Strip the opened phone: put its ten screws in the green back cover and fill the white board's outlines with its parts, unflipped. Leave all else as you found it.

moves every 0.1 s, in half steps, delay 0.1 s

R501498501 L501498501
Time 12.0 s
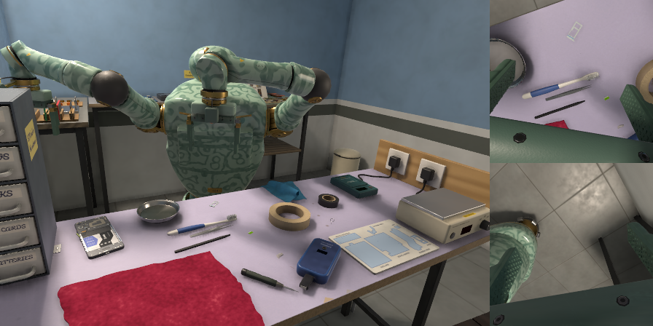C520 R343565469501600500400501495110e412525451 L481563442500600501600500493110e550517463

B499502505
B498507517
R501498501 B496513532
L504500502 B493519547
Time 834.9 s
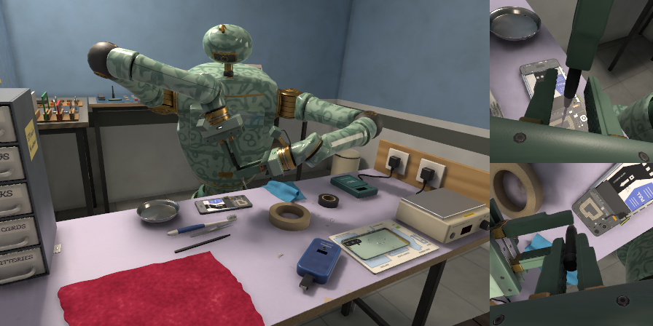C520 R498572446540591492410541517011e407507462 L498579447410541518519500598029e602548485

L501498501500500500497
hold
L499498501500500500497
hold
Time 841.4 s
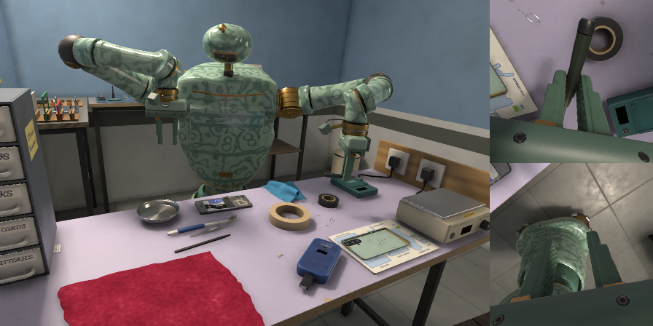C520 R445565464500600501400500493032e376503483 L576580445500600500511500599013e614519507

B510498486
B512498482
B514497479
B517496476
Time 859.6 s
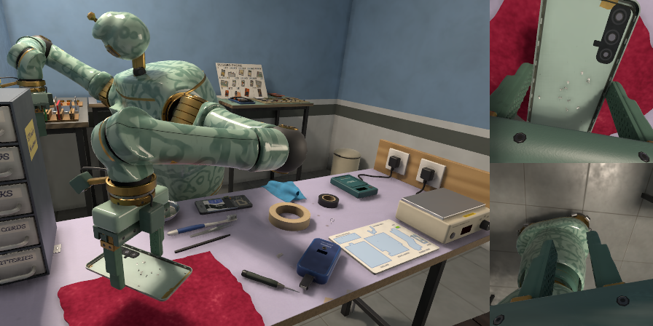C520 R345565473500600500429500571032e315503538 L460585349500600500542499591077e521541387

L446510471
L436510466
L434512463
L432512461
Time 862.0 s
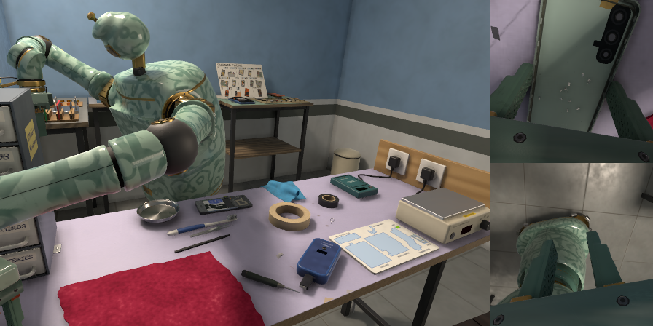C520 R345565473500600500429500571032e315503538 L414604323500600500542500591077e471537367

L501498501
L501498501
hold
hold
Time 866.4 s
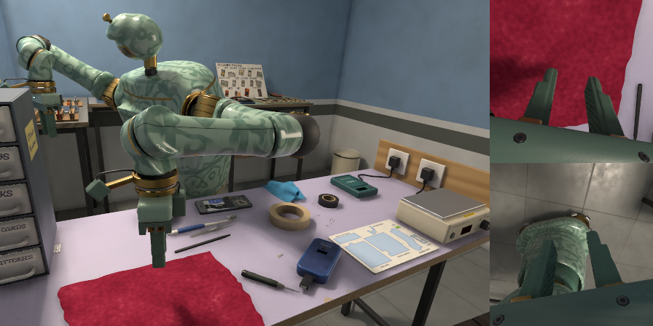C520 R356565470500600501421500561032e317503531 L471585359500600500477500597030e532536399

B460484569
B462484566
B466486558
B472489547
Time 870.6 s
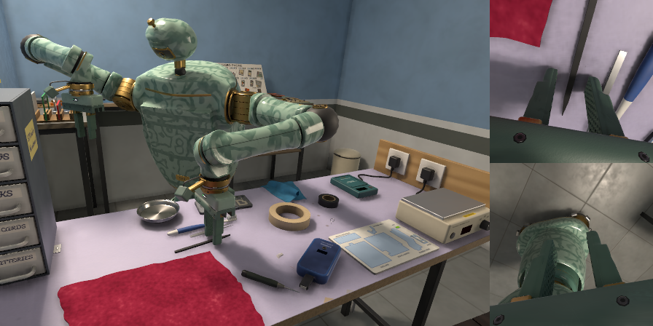C520 R382565470500600500406500533032e327503515 L486604400500600500446500584030e550537434

L501508501
L500508500
L500498500
hold
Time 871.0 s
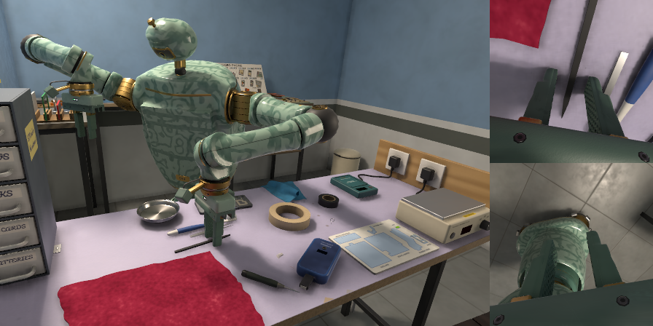C520 R382565470500600500406500533032e327503515 L486605400500600500446500584030e550538434

hold
hold
hold
hold
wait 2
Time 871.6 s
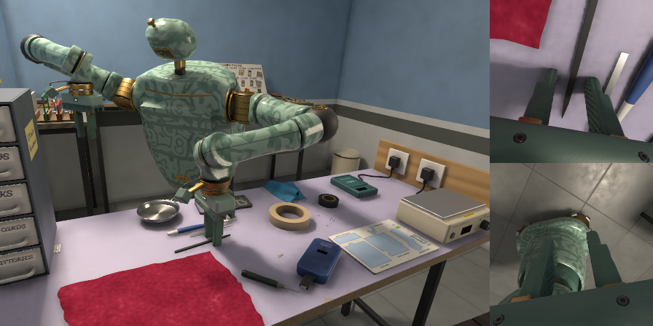C520 R382565470500600500406500533032e327503515 L486605400500600500446500584030e550538434

hold
L500498500500500500497
hold
L501498501500500500497
hold
L499500501500500500497
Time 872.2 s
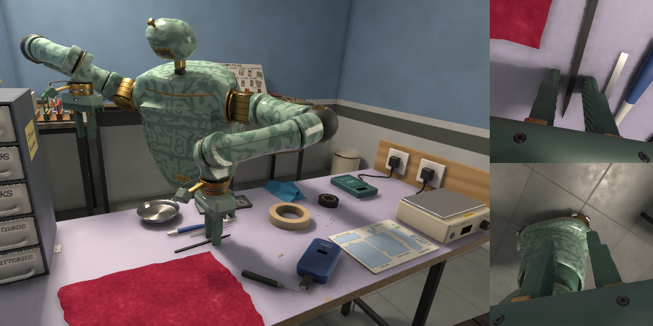C520 R382565470500600501406500533032e327503515 L486605400500600500446500584024e550538434

L499500501
L500498500500500500497
L501498501
L501498501500500500497
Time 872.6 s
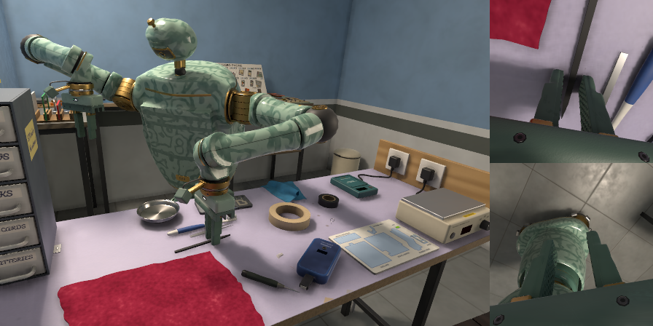C520 R382565470500600501406500533032e327503515 L486605400500600500446500584018e549538434

hold
L500500500500500500497
hold
L500498500500500500497
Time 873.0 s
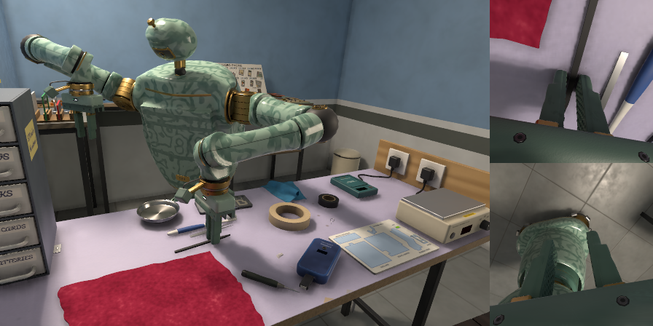C520 R382565470500600501406500533032e327503515 L486605400500600500446500584012e549538434

L501498501
L500498503500500500497
hold
hold
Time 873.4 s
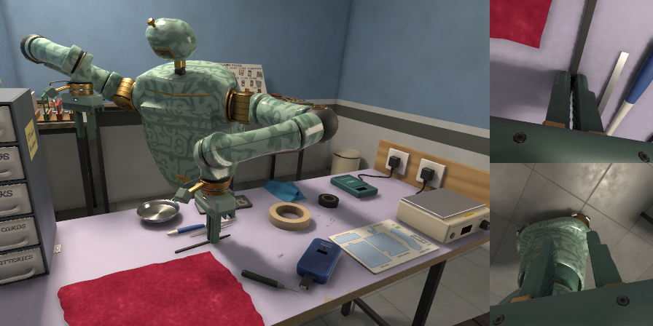C520 R382565470500600501406500533032e327503515 L486605400500600500446500584005e549538434

L500500500
hold
L501500501500500500507
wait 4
L500470500
L499440501
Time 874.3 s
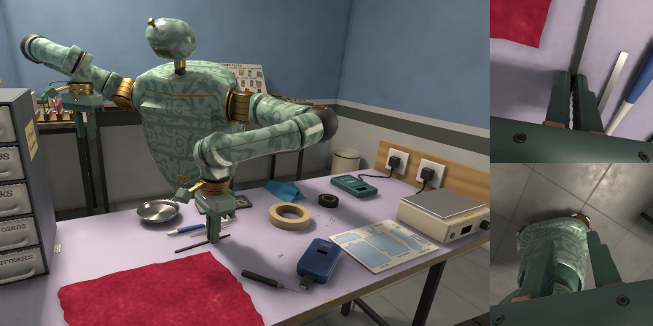C520 R382565470500600501406500533032e327503515 L486604400500600500446500584005e549538434

L488420508499506501500
L471414516499512501500
L444432527498524504500
L422460539497536508500
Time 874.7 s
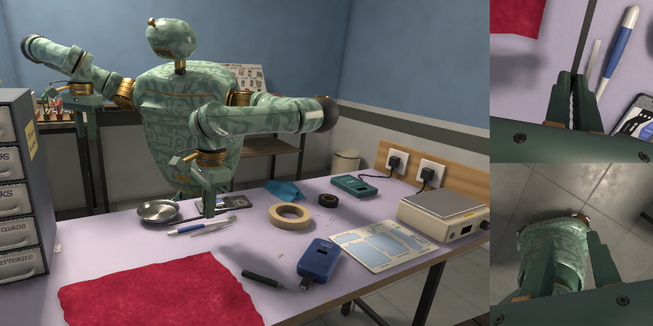C520 R382565470500600501406500533032e327503515 L481587402498600499452500587005e549532434

L409474545495542510500
L407476547497542511500
L409478545499540511500
L414480543499538511500
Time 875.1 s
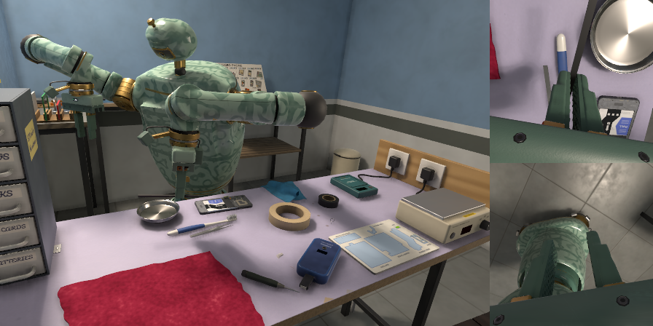C520 R382565470500600501406500533032e327503515 L462581412491600498481500598005e540528429

L432484535500530508500
L452488525500522506500
L477492513
L493496504
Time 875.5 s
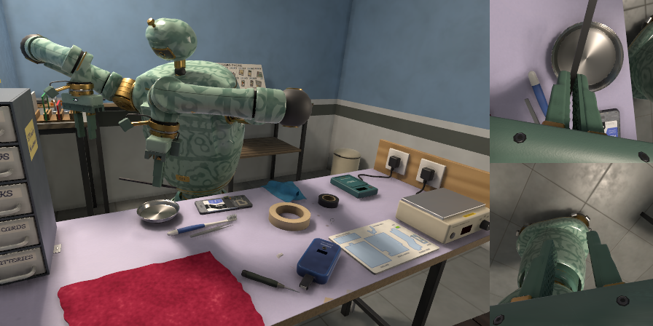C520 R382565470500600501406500533032e327503515 L449579419486599500501500600005e530527425

hold
hold
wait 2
B499501504
B495505515
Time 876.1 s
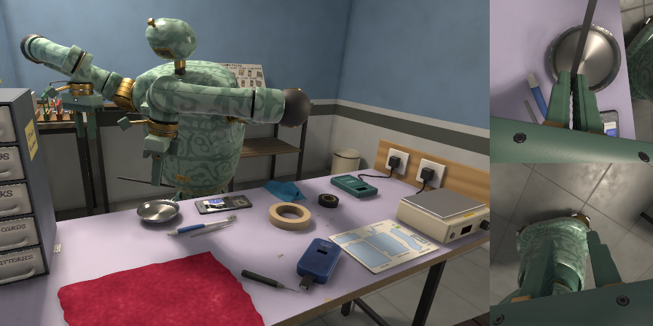C520 R382565470500600501406500533032e327503515 L449578419486599500501500600005e529527425

B489510531
B484515546
B480519557
B477521564
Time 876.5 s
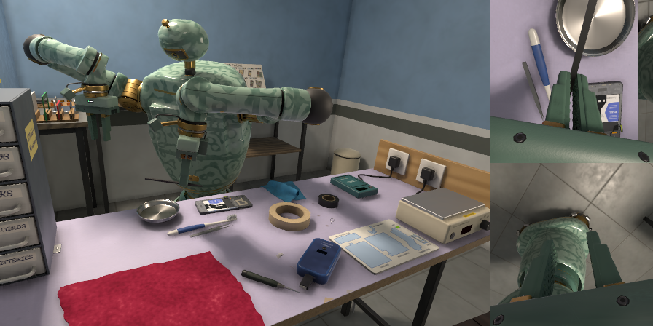C520 R398565465500600501403500523032e335503507 L469578422486599499490500599005e545527434

B476522567
B476522567
B478520562
B481517553
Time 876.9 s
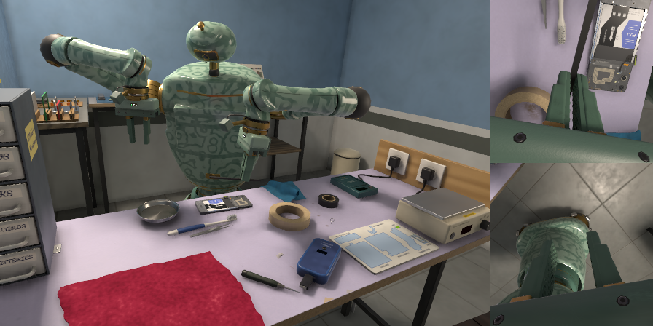C520 R429565462500600501400500503032e359503490 L508578433486599496470500595005e579527460

B486513540
B492509525
B497504510
hold
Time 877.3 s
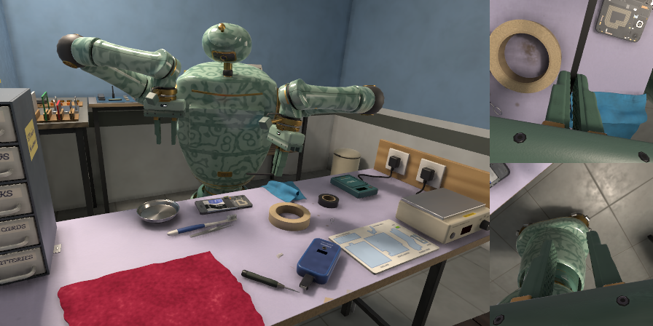C520 R445565463500600500400500492032e375503482 L526578443486599494460500592005e597527480

hold
hold
hold
hold
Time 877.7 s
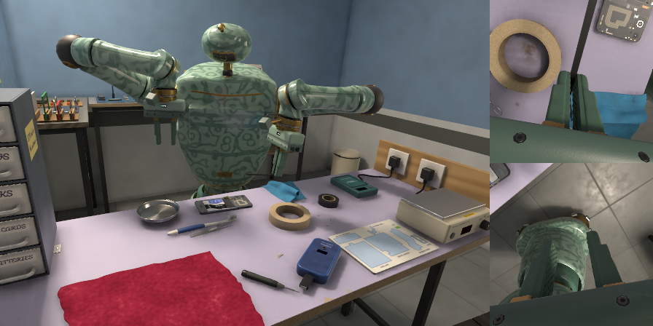C520 R444565462500600501400500492032e375503481 L526578442487599495460500592005e597527480

hold
R514494498503518500492 L493500501495504507500
R529488493508538500500 L484500501492510515500
R542484489511552498500 L476502500492516524500
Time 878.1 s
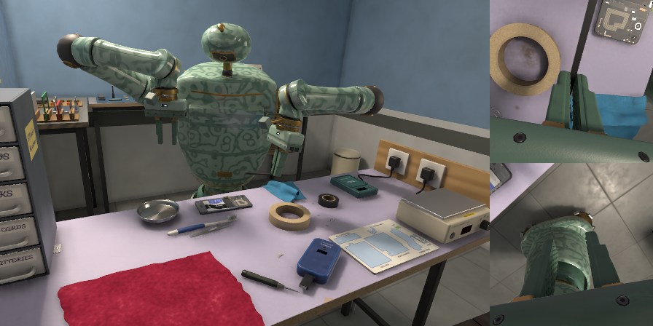C520 R446564462500600502400500502024e377503481 L525578442483598493462500593005e598528481

R547484487513562496500 L470502500490518528500
R550482487514566495500 L466502501490520531500
R553482487513566494500e531496480 L466502504490522534500
R554482486510566491500 L466502504491520535500
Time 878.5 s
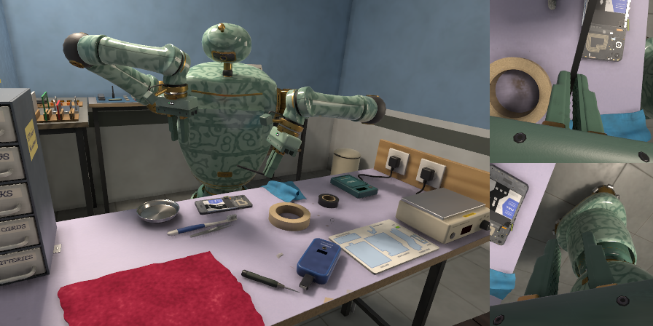C520 R457560459506599512412500547024e384502474 L518579442462592491476500597005e601535483

R553480484509566489500 L466500504493520536500
R552480483510566488500 L466500504494522535500
R553480481509566486500 L466500504495522537500
R555482483506566486500e513498494 L466500504497522535500
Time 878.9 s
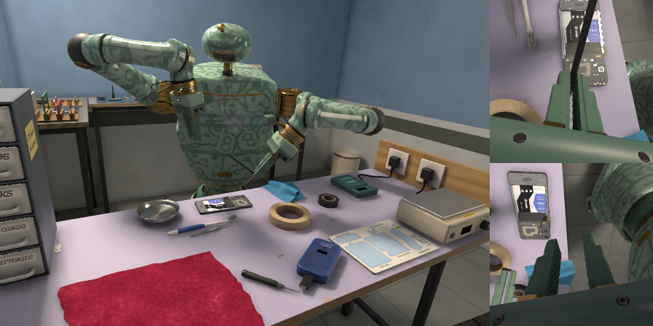C520 R468556454520597514445500584024e389502471 L510579443437578495492500600005e605544486

R556480481503566486500e513494496 L466500507498520534500
R553480478502566485500e511494498 L467498508500520535500
R552484477501564483500e511494498 L470498509500520535500
R553504478499556484500e520496492 L474498507501518531500
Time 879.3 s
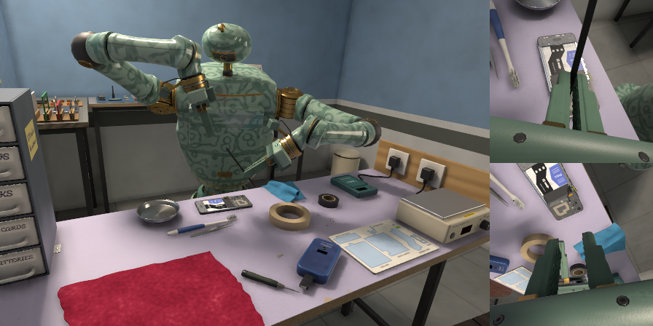C520 R480552449534594503492500600024e393501470 L503579445419558506508500600005e604554487

R552528483498544489500 L477498505504516526500
R539540489497526494500 L483500505503512519500
R523538495 L488500505501508513500
R510522502 L494498503501504507500
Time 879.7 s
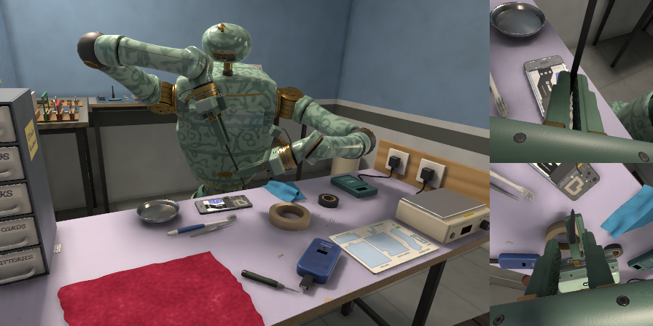C520 R490558446540591492519500598024e398501467 L499579446411542517518500598005e600562486

R503506503
hold
hold
R507514499
R516528499
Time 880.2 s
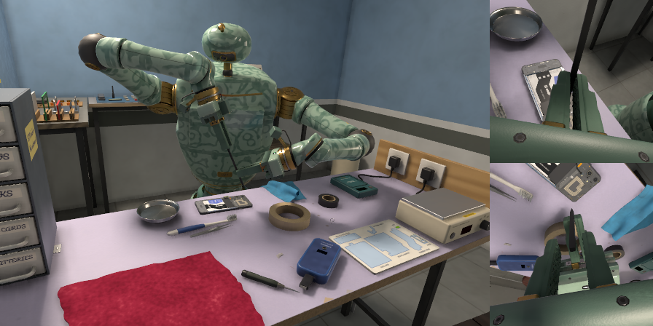C520 R491560446540591492519500598024e399502466 L498579446410541518520500598005e600563486

R520534498
R517534498
R516536499
R516536499
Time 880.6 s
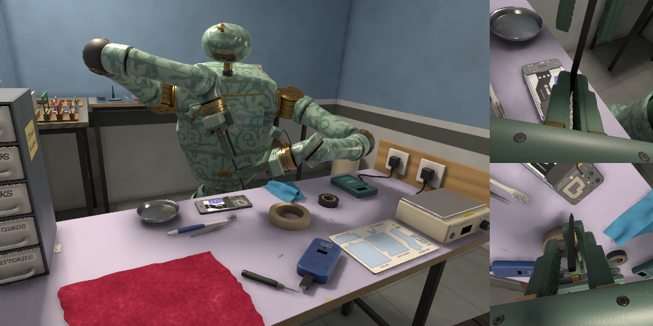C520 R495568445540591492519500598024e403505463 L498579446410541518520500598005e600563486

R514532498
R511524498
R507514502
hold
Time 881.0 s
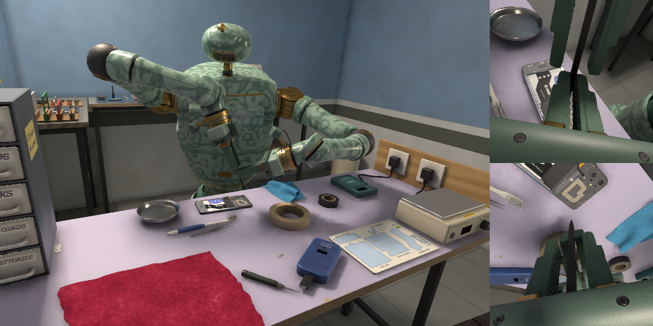C520 R498575444540591492519500598024e407508460 L498579446410541518520500598005e600563486

hold
R499498501501500499500
R500498500
hold
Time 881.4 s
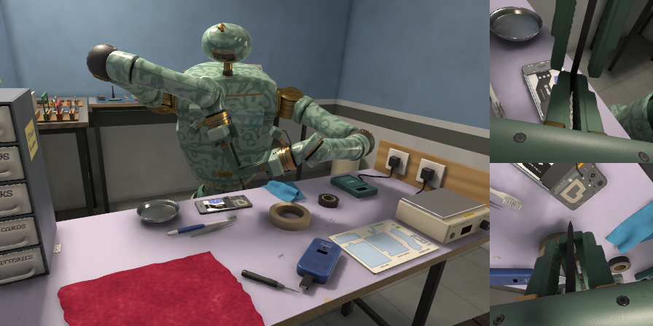C520 R498575444540591493519500598024e407509460 L498579446410541518520500598005e600563486

R500498503500500500476
hold
hold
hold
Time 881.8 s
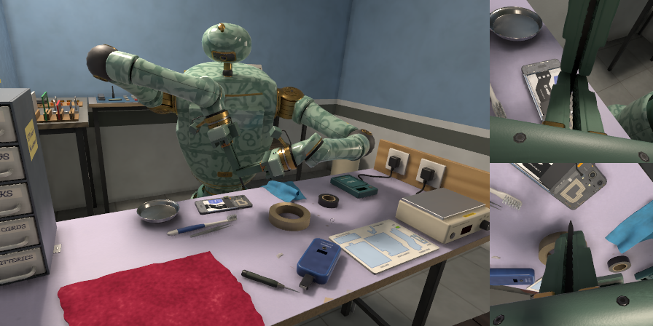C520 R498575444540591492519500598005e407509460 L498579446410541518520500598005e600563486

hold
hold
L499498501499500499519
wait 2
R500500500 L501500501
hold
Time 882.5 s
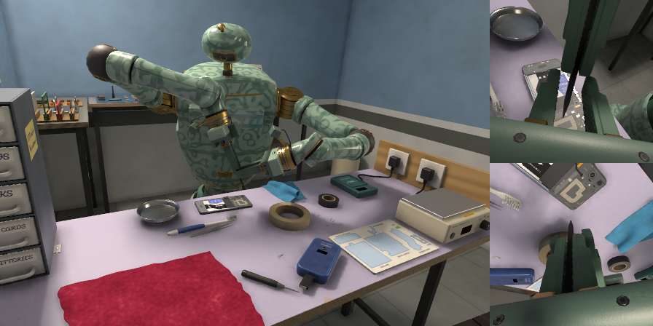C520 R498575445540591493519499598005e407509460 L498579446411541518519500598024e600563486

hold
L504496502
L516492499
L530484497
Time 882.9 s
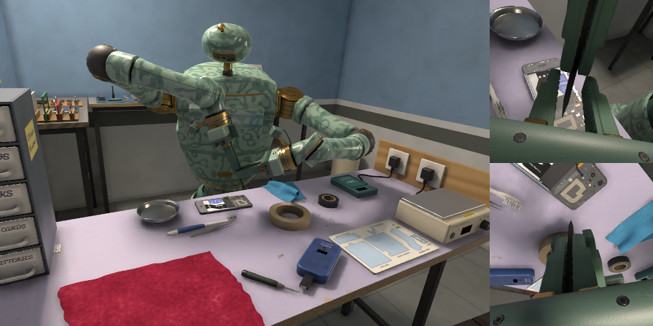C520 R498575444540591493519499598005e407509460 L499579446411541518519500598024e600563486

L546478494
L541480492
L520490498
L503496500
